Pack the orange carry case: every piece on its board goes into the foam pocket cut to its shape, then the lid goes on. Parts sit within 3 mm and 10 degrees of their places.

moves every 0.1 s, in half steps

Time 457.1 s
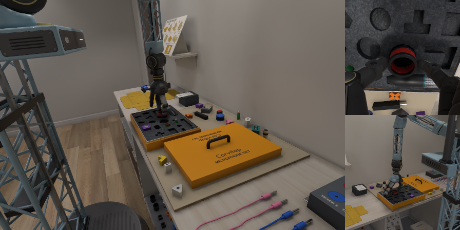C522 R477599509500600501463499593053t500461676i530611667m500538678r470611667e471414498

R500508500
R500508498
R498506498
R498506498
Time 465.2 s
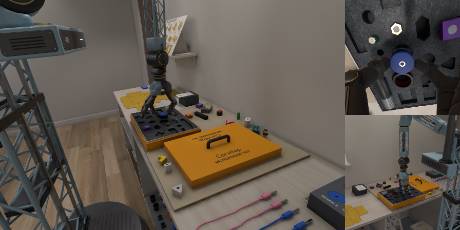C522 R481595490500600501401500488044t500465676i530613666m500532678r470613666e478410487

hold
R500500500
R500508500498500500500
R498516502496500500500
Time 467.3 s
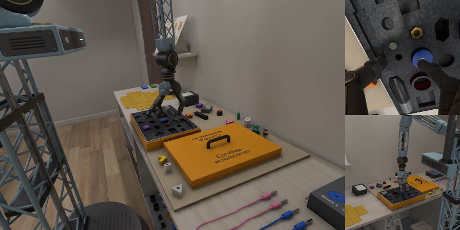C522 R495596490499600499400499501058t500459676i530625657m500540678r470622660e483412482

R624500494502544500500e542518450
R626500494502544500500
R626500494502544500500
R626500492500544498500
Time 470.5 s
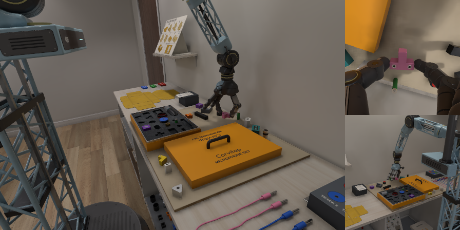C522 R562599488500600501436499577045t500464676i530620661m500532678r470614666e499434469

R379460525500510500500i500498501e454416540
R369476526500512502500e450432546
R367488526498514502500i500498501e454448544
R367496526498514502500i500496503e456458542
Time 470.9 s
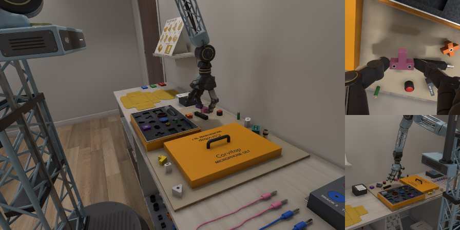C522 R535592494500600502443499582045t500464676i530617663m500532678r470613667e489418478

R367500526500512502500e458466542
R367500526500512502500e458470540
R367500526500512502500
R367498526500512502500
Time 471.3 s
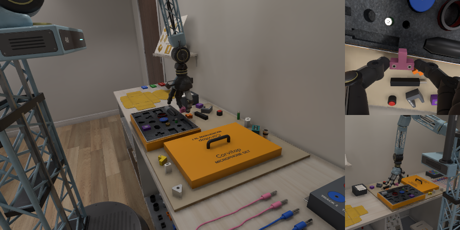C522 R506593499500600502451499587045t500464676i530613666m500532678r470613667e480411486

R367498526498512502500
R367500526498514502500
R369500526500512502500
R375500524500508502500
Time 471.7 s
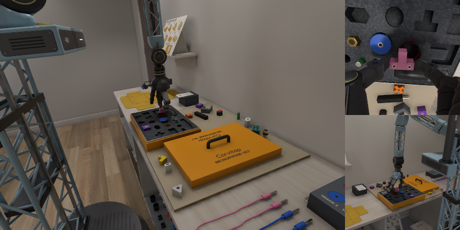C522 R477592505500600501460499592045t500464676i530613666m500532678r470613667e470408495

R391504521500506500500
R425514515500504500500
R460522508
R488516501
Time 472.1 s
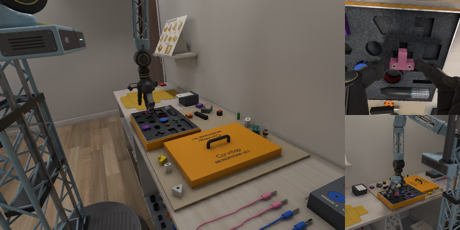C522 R460594508500600501463499593045t500464676i530613666m500532678r470613667e464410502

R498506500
hold
hold
hold
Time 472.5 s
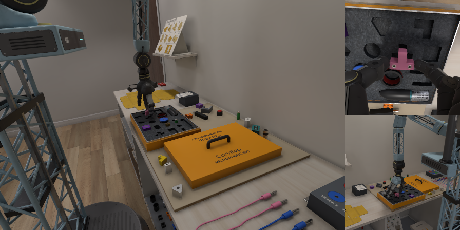C522 R459596509500600501463499593045t500464676i530613666m500532678r470613667e465411502

hold
hold
R502500498
hold
hold
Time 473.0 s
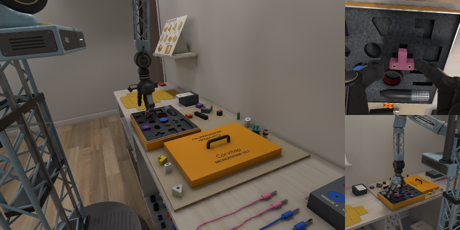C522 R460596508500600501463499593045t500464676i530613666m500532678r470613667e465411502

hold
R498510500500500502500
R498520502498500504500t500502500m500498500r500504497
R498526502498498504500t500501500m500499500r500502499
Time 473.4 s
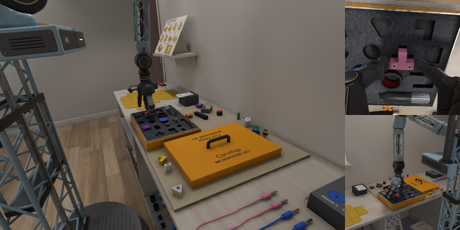C522 R459598508498600501463499593045t500464676i530613666m500532678r470613667e466414502

R498524500t500499500m500501500r500501500
R500516498500500500500
Rt500499500m500501500
R500500500t500498500m500501500
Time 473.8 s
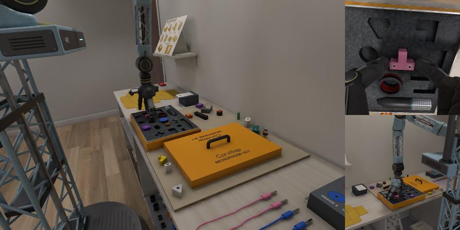C522 R459602508498600500462499593047t500463676i530613666m500533678r470613667e467417503

Rt500497500m500502500
Rt500498500i500502498m500503500r500503498
Rt500499500i500507495r500507494
R500496500i500509493
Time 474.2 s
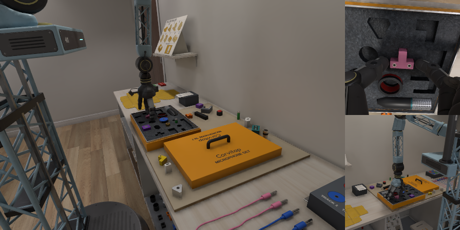C522 R459602509498600500462499593052t500461676i530615665m500536678r470615666e467417503

R504482502t500496500i500508493m500505500r500508493
R512468503t500493500i500505495m500507500r500507494
R543470514500494500500i500504497
R575482525500488500500
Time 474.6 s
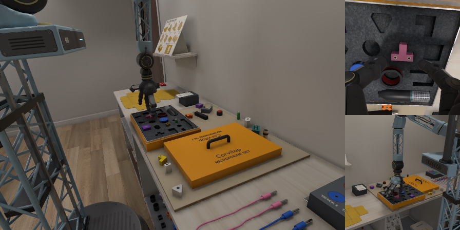C522 R463597510498600501461499592062t500456676i530624657m500542678r470623658e465412502

R602492533500480500500r500502499
R614498537500474500500t500499500e500512506
R620500539500470498500
R620500543502470498500
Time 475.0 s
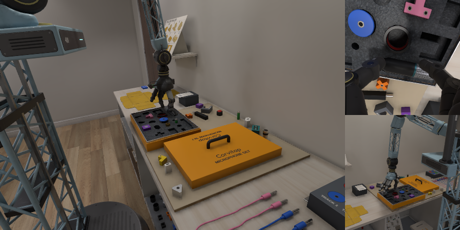C522 R487596518498600500444499583065t500455676i530625657m500543678r470624658e466414503

R622500541502470498500r500501499
R622502539502470498500
R620500539502470498500e530540491
R618500539500470498500r500502498
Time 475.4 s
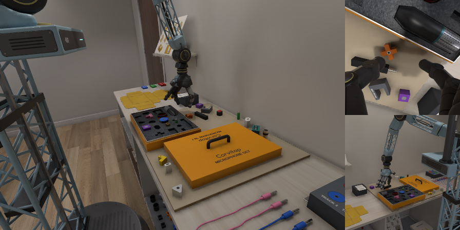C522 R513596526498600500427498568065t500455676i530625657m500543678r470623658e472422501

R618500541502468498500
R618504539502470498500t500502500m500498500
R610514535502478498500t500505500m500495500r500502498
R591526530502484498500t500499500m500501500r500503497
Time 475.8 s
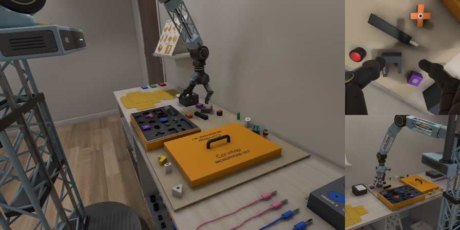C522 R538597535498600500414499551062t500456676i530625657m500541678r470623659e480435497

R555536520t500499500
R524536507502498498500e506548504
R504522502e498522506
R498508502t500499500
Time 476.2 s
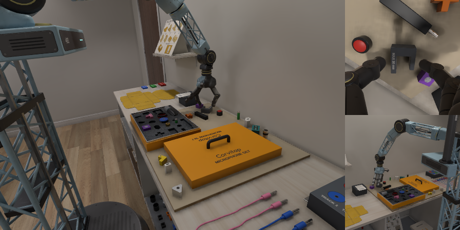C522 R546603537498600500412499547064t500455676i530625657m500543678r470623659e483447497

hold
hold
hold
hold
R498498500
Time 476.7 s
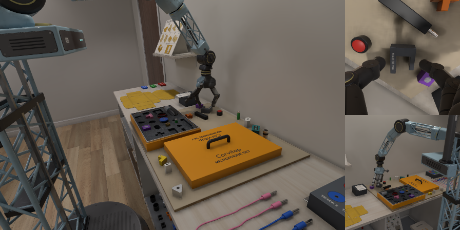C522 R546604537499600501412499548065t500455676i530625657m500543678r470623659e483446497

hold
hold
hold
R500514500
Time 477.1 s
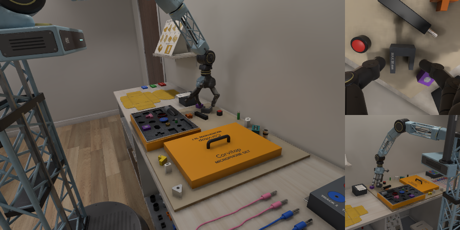C522 R546604538499600501412499548065t500455676i530625657m500543678r470623659e483446497

R500528500t500502500m500498500r500502498
R500532500m500497500
R500524502t500504499i500497503m500495499r500499501
R498514500t500503500i500500499m500498500r500503497
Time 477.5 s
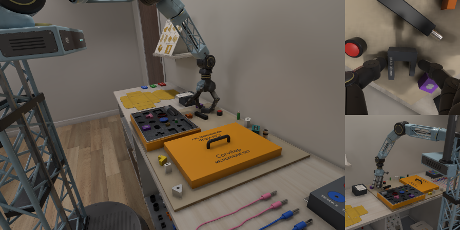C522 R546610538499600501412499548059t500457676i530623658m500540678r470621660e484452497

Rt500505500i500501499m500496500
R502500500t500508500i500502498m500493500
Rt500510500m500490500r500503497
Rt500501500m500499500
Rt500501499i500496504m500496499r500501499
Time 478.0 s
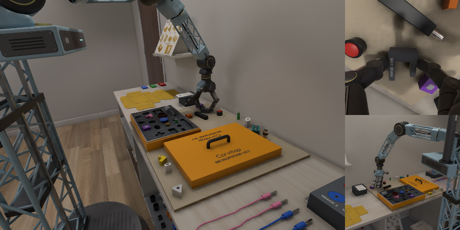C522 R546610538499600501412499548052t500462676i530624657m500537679r470621660e484452497

Ri500493506r500499501
R498496498t500504499i500493506m500493499r500497502
R498478498m500494499r500498502
R494456500i500495504r500498502
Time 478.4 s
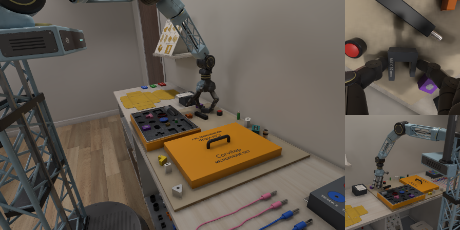C522 R546609537499600501412499548052t500461676i530618663m500536678r470618663e484450497

R476438499500510500500r500496503
R456434494500526500500r500498501
R434442493500550500500e453418530
R420456492500572500500
